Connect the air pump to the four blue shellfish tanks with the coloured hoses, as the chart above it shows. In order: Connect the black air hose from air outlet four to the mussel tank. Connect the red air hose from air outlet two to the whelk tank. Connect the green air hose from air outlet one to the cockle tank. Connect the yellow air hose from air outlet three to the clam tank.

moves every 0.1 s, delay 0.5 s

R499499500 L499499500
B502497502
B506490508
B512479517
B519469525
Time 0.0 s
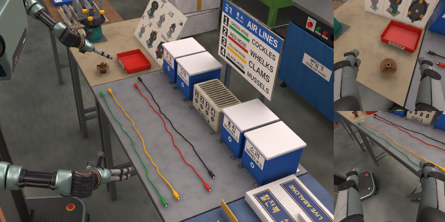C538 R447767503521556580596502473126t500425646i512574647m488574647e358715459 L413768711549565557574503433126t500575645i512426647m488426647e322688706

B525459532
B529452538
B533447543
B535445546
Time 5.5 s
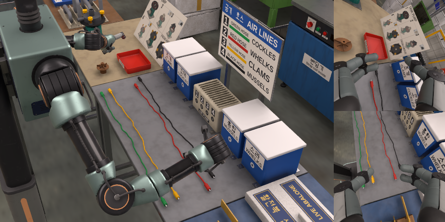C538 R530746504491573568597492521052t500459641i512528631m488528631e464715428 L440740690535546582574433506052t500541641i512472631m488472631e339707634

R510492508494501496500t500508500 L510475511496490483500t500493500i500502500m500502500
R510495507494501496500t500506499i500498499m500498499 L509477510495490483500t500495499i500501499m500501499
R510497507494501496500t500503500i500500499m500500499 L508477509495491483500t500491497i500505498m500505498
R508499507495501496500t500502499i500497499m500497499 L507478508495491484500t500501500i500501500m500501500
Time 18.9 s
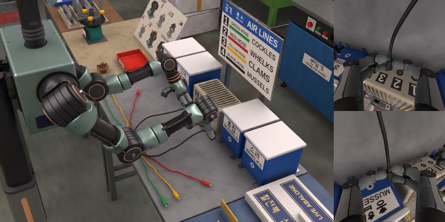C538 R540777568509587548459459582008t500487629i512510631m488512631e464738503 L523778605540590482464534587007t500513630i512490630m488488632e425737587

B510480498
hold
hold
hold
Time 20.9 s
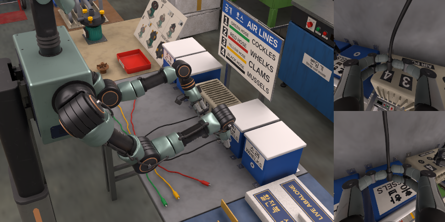C538 R554779556510587548460459582008t500487629i512510631m488512631e478738491 L537779593540590481464534587007t500513630i512490630m488488632e440737576

hold
hold
hold
hold
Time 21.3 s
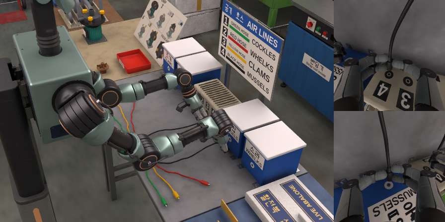C538 R553788561509587548459459582008t500487629i512510631m488512631e478737493 L539788592540590481463534587007t500513630i512490630m488488632e440737576

L500498499
hold
hold
hold
R502498500 L502499502
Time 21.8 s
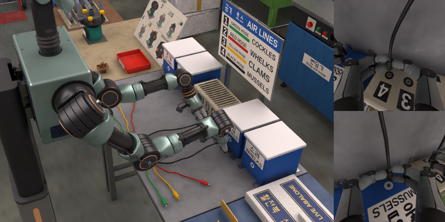C538 R553788561509587548459459582008t500487629i512511631m488512631e478737493 L539788592540590482464534587007t500513630i512490630m488488632e440737576

R506498500500501500500 L505498504500501500500
R508498501 L507498505
R508499502 L507498504
R507499502 L505499503
R505498502 L504498502
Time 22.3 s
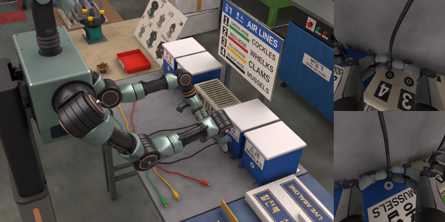C538 R553788561509587548459459581008t500487629i512511631m488512631e478737493 L539788592540590482464534587007t500513630i512490630m488488632e440736576

R504498502 L504498502500500499500
R504498502 L504498502
R505498502 L505498503500500500500
R507498503500500501500t500514491i500489493m500488493 L507498504t500486491i500510495m500514493
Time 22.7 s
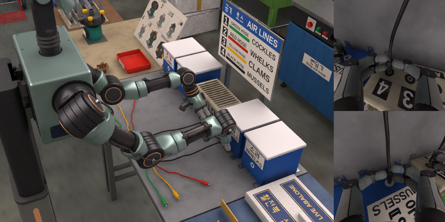C538 R557788561509587548460459582008t500487629i512511631m488512631e481735494 L542788594540590481464534587007t500513630i512490630m488488632e443734578

R509498504t500515490i500487492m500487492 L509498504t500484490i500511494m500515492
R511497505t500516489i500486492m500485492 L511497505500500500500t500483488i500512492m500516490
R512497505499501500500 L512497506
R513497506 L513497507500500500500
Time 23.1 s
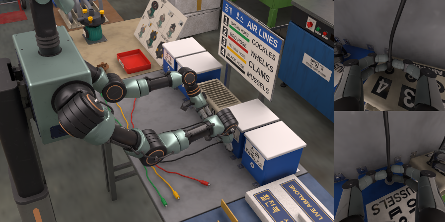C538 R558788562509587548460459582008t500487630i512510631m488512631e484733494 L544787594540590481465534587007t500514630i512490630m488489632e444732580

Li500512493
hold
hold
hold
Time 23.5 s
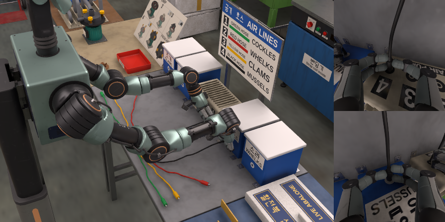C538 R559788563508588548460459582007t500487629i512510631m488512631e487730495 L544787595538590480464534587007t500514630i512490630m488489632e447729582

R505497502501500498500 L505497503
R501498500 L501497501501500498500
R498498499501500498500 L498498500501500498500
R497498498 L496498499
R497498498 L496498499500500499500
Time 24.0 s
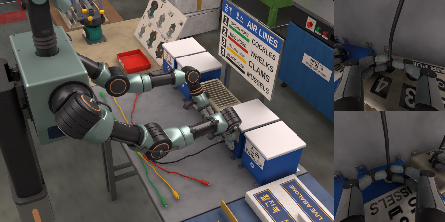C538 R560788563507588547461459583007t500487629i512510631m488512631e489727496 L545788595538590480464534587007t500514630i512491630m488489631e449727583

R497498498
Rt500516490i500487492m500486492 Lt500486491i500509495m500514493
Rt500513492i500489493m500488493 Lm500514492
Rt500514491m500487493 L497498499t500485491i500510495
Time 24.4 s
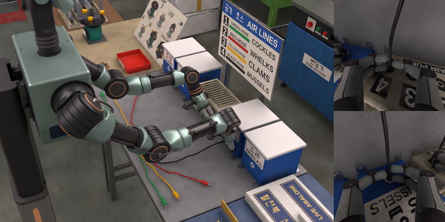C538 R560788563509588547460459582007t500487630i512510631m488512631e486730495 L545788595539590481465534587006t500513630i512491630m488489631e447730581

Rt500509494i500493495m500492495 Lt500490493i500505496m500509494
R498497499t500500498i500502498m500500498 L498498499t500499498i500497499m500500497
R498495499t500494500i500508499m500506499 L498495499t500506500i500491500m500493498
R497490498t500492500i500509499m500507499 L496490499t500508501i500490501m500492499
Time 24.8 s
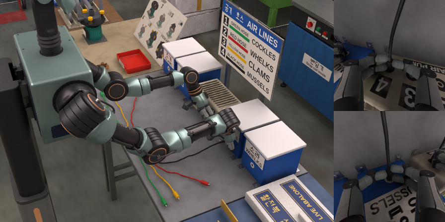C538 R560788563510587548460459582007t500487630i512510631m488512631e485732495 L545788595540590481465535587006t500513630i512491630m488489632e446731581

R492481493500502500500t500492501i500509500m500507500 L489480499501497500500t500508500m500492500
R487474486498504500500t500496500i500504500 L479474500501494501500t500503500i500496501m500496501
R484474475496509500500t500499500m500501500 L467474508502489503500i500499500
R484480466494514500500t500501500 L459481517503485504500
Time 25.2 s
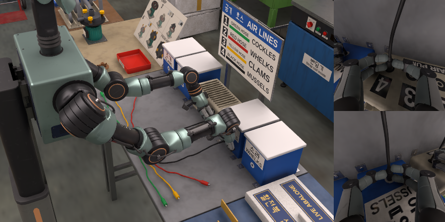C538 R560788563509587548460459582007t500487630i512510631m488512631e485731495 L545788595540590481465535587007t500513630i512490630m488489632e446731581

R487489461493517500500 L456490524503483505500
R491495459493518500500 L455496529504481505500
R494499459493518501500 L457500530504481505500
R494500460493517501500 L458500529504481505500
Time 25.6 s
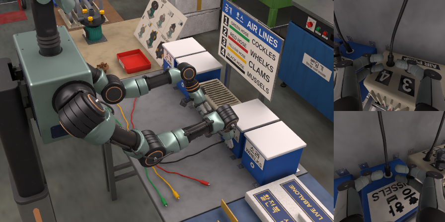C538 R558781560511588546462460584024t500479630i512520630m488519630e481735494 L541781595540590483461534586023t500521630i512481631m488481630e442734578

R493500460492517500500 L457500529503481505500
R492499461492517500500 L457499530504481505500
R490498463493517500500 L457499529504481505500
R489499463493518500500 L457499530504481505500
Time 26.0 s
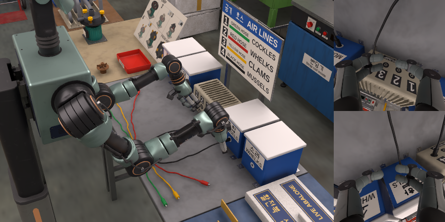C538 R553776545520591535482468593023t500480630i512520630m488519630e472742490 L524776605537593496441527576023t500521630i512481631m488480631e431742576

R489500463492518501500 L458500529503481505500
R490501463492517501500 L458501529503482505500
R489504461493516500500 L457504529503482505500
R488508458494515500500 L457508529504484505500
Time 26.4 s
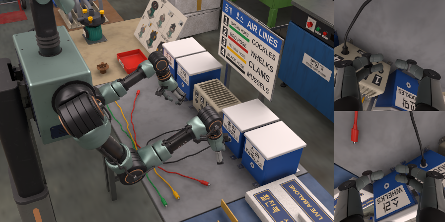C538 R551776528526594520506478597023t500480630i512520630m488519630e466746485 L506776617531595510421519558023t500521630i512481631m488480631e420747579

R490509462495512500500 L464511523503487504500
R493509472496508500500 L474510515502492502500
R496506484 L486507508501496501500
L494502503
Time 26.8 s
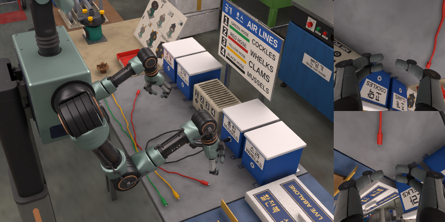C538 R547776513529596504530487595023t500480630i512520630m488519630e462748480 L489776629520596521407512535023t500521630i512481631m488480631e409749587

hold
hold
B500501500
B499509500
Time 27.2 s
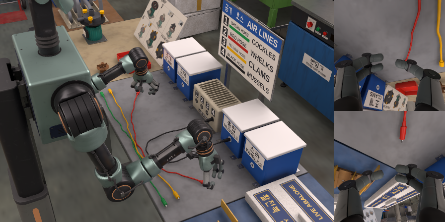C538 R543779498529595492546494589023t500480630i512520630m488519630e458751471 L474780639511595528402506518023t500521630i512481631m488480631e398749595

B498525501
B497541501
L496502506 B497548502
B497548502
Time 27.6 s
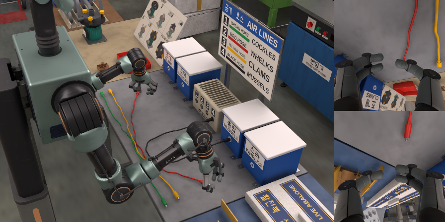C538 R543780496528595491547495588023t500480630i512520630m488519630e458751470 L473781640510595528402505517023t500521630i512481631m488480631e396749596

B497537502
B498520501
hold
hold
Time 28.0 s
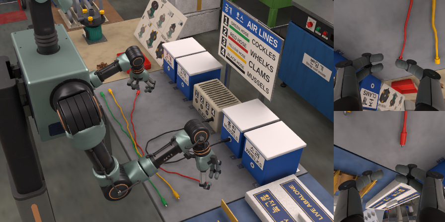C538 R539781502528596491546494588023t500480630i512520630m488519630e454751478 L469780646509595529402505517023t500521630i512481631m488480631e392749604

hold
R498499502
hold
hold
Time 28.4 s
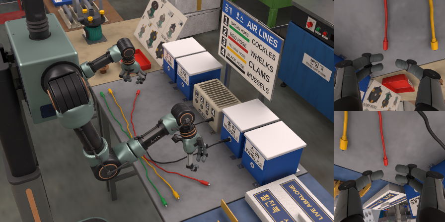C538 R530780521529595490546495589023t500480630i512520630m488519630e446751492 L459782665510596527401506516023t500521630i512481631m488480631e384749617

hold
hold
hold
hold
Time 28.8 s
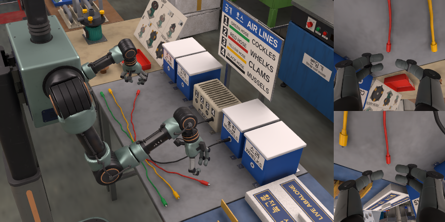C538 R532781517528596491546495589023t500480630i512520630m488519630e446751491 L461781661509595529401505516023t500521630i512481631m488480631e384749617

R500509498 L501509499
R502519497 L503519499500501500500
R504527495 L504526497
R505527494 L505525497
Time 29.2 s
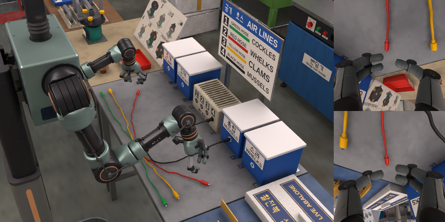C538 R531780519529595491546495589023t500480630i512520630m488519630e446751492 L460781662510595528401505516023t500521630i512481631m488480631e384749617

R504528494 L504526499
R504526495 L503525501500501499500
R504521497 L501520503
R503515498 L500514503
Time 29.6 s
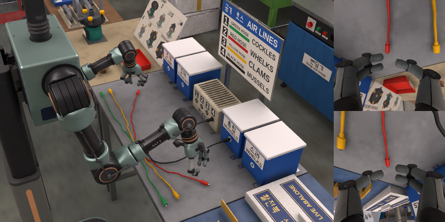C538 R531784518528595491546495589023t500480630i512520630m488519630e446751491 L461785662510595528402505517023t500521630i512481631m488480631e384749615

R501507498 L500507501
R500502499
Ri500500501
hold
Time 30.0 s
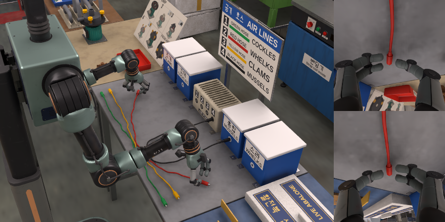C538 R534796516528595491546495589023t500480630i512520630m488519630e446752488 L463796662510595528402505518023t500521630i512481631m488480631e385750612

Rt500504500i500497501m500496500 L499500500t500495500i500503501m500505500
R499500499t500505500i500496501 Lt500494500i500504501
Ri500496501m500495501 Lm500505500
Rt500504500i500496501m500495501 Lt500496500i500504501m500505500
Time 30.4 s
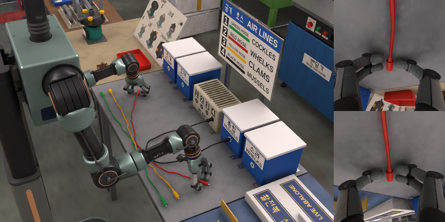C538 R535800515529595491546495589022t500480630i512519630m488519630e446751487 L463800662511595528402506518022t500521630i512481630m488480631e385750612

Rt500503500i500496501m500495500 Li500504501m500505500
Rt500503500i500496501m500494500 Lt500497500i500504501m500505500
Rt500498500i500496501m500499500 Lt500502500i500504501m500500499
Ri500496500m500500499 Lt500502499i500504501
Rt500503498i500499500m500497498 Lt500497497i500501499m500504498
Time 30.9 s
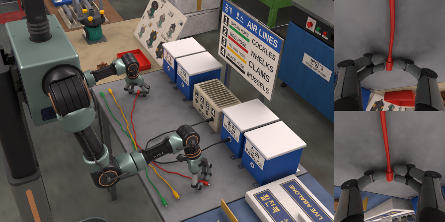C538 R535800515529595491546494589015t500484630i512516630m488516630e446751487 L463800662511595528402506518014t500516630i512484630m488484631e385750612

Rt500511494i500495497m500492496 Lt500489494i500504497m500509496
Rt500516490i500492495m500487493 Lt500484490i500508495m500513493
Rt500516490i500489494m500486492 Lt500484490i500511494m500514492
hold
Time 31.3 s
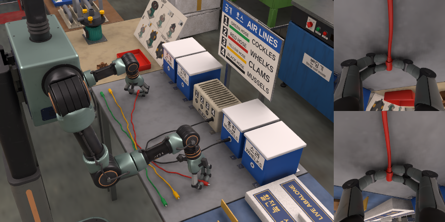C538 R535800515529595491546494589010t500485630i512512630m488512632e446751487 L463800662511595528402506518009t500514631i512488630m488487631e385750612

R499496500t500516490m500485492 L499496500
R500491500i500488493 L500490499t500484490m500515492
R504480500500498500500t500515490i500489493m500486492 L504477497500502500500t500485491i500509495m500514493
R509470500500496500500t500512493i500491495m500488494 L509466493499505499500t500489493i500507497m500512495
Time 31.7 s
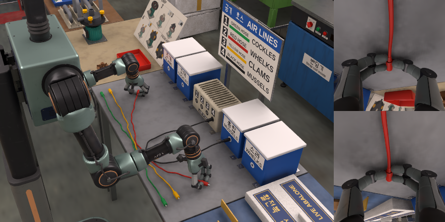C538 R535800515529595491546495589008t500486629i512511630m488512631e446751487 L463800663511595528402506518007t500513629i512490629m488488631e385750612

R516464501500491500500 L518461486498510498500t500488493m500512494
R521464501500487500500 L528463479498514497500i500508496
R525473501500484500500 L537474472497517497500
R525483501500482501500 L542485468497518496500
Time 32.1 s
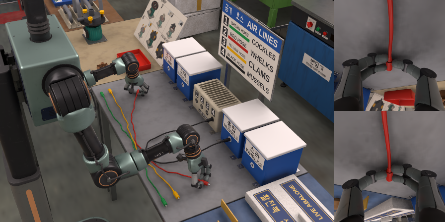C538 R535799515528595491546495589008t500487629i512511630m488512631e446751487 L463798662510595528402505518007t500513629i512490629m488488631e385750612

R525491501500482501500 L545492466497519496500
R524493502500482500500 L545493466497519496500
R523495502501482500500 L544493467497519496500
R523495502501481500500 L544493467496520495500
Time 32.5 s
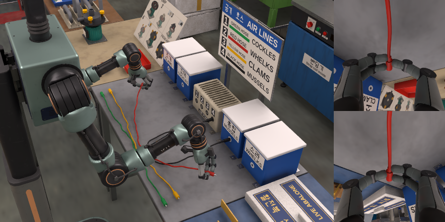C538 R541785516529595494535495593008t500487630i512511630m488512631e454749486 L470784657516596524405508530007t500513630i512490630m488488631e391750612

R523495502500481500500 L544495467496520495500
R523495502500482500500 L544496467497519496500t500487492i500509495m500513493
R524496503500482499500 L545496467497519496500t500486490i500510494m500514492
R523499503500482499500 L544499468496519495500t500484489i500511493m500515491
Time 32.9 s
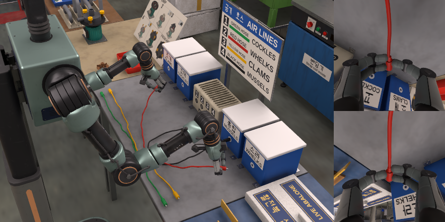C538 R551781517529596501511495599008t500487630i512511630m488512631e464745484 L489780644526595515417514553007t500513630i512490630m488488631e405748603

R519507506500483500500 L539509471496518495500i500512493m500516491
R516515508500484500500 L532518475497515496500
R509520509500489500500 L521523483498511497500
R503519508500494500500t500513491i500490494m500486493 L511523491499506498500
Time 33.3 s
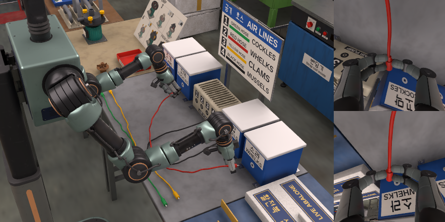C538 R561779518527596509484495599008t500487630i512511630m488512631e473740483 L508778630534594502436522574007t500513630i512490630m488488631e418743598

R499511505t500515490i500488493m500485492 L503515497
R498502502500499499500t500512493i500491495m500488494 Lt500485490i500511494m500515492
Lt500488493i500508496m500512494
hold
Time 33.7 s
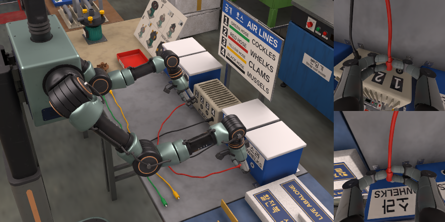C538 R570783520524596516460495592008t500487630i512511630m488512631e481734486 L525781617538592488458528586007t500513630i512490630m488488631e429736597

Lt500488492
hold
L498499502
R499498501 L498499502
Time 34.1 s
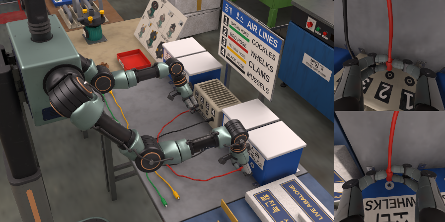C538 R572788523523596517455495589007t500487630i512511631m488512631e482733488 L529788615538591485463530588007t500513630i512490630m488488631e431734597

hold
hold
hold
R502498501500499500500 L501498502500501500500
